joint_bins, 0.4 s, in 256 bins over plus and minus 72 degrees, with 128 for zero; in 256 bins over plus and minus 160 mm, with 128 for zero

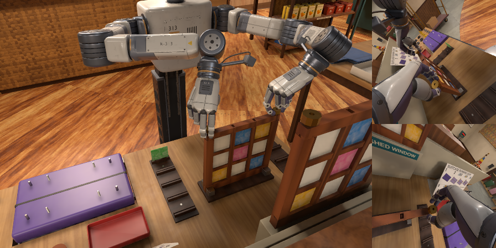R joints 102 26 -94 90 64 -97 97, 632 -128 276, 0 0 -100, 81 -59 0, 31, tips 15 23 124, 24 69 126, 6 69 125, -10 41 60, -22 40 54. L joints 90 24 -74 57 116 -89 -66, 631 102 276, 0 0 -100, 19 98 0, 18, tips 15 -30 125, 24 -64 126, 6 -63 126, -10 -42 56, -22 -42 51. Torso joints 713. Base. Camera 1135 -393 719, -74 29 -60, 38 92 -3

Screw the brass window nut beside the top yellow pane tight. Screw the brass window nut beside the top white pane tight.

124 146 134 134 143 171 49 79 128 128 128 128 128 128 128 128 128 128 129 131 128 128 129 127 140 127 150 121 150 164 82 129 133 128 128 124 128 128 123 128 128 129 131 128 129 132 127 128 128 128
